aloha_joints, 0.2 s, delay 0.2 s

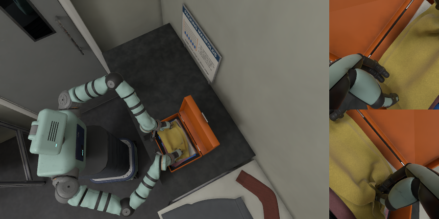R joints 67 38 -45 84 72 -81 51, 628 -99 69, 2 1 -100, 92 40 2, 0, tips 13 35 102, 17 46 105, 3 45 104. L joints 121 35 -120 93 -121 62 -92, 581 64 82, -3 0 -100, -97 -23 3, 33, tips 12 -17 104, 18 -62 105, 3 -63 105. Torso joints 225. Base. Camera 627 -246 1319, -3 33 -94, 99 -10 -7
[2.111, 0.605, -2.097, 1.615, -2.119, 1.079, -1.602, 0.41, 0.012, -0.017, 0.104, 0.018, -0.062, 0.105, 0.003, -0.063, 0.105, 1.170, 0.662, -0.779, 1.474, 1.260, -1.419, 0.893, 0.00, 0.013, 0.035, 0.102, 0.017, 0.046, 0.105, 0.003, 0.045, 0.104, 0.225, 0.000, 0.000, 0.000]

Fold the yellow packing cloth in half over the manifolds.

[2.076, 0.588, -2.107, 1.601, -2.155, 1.062, -1.566, 0.41, 0.012, -0.016, 0.104, 0.018, -0.061, 0.105, 0.003, -0.063, 0.105, 1.170, 0.662, -0.779, 1.473, 1.260, -1.419, 0.892, 0.00, 0.017, 0.058, 0.090, 0.017, 0.027, 0.096, 0.004, 0.038, 0.100, 0.225, 0.000, 0.000, 0.000]
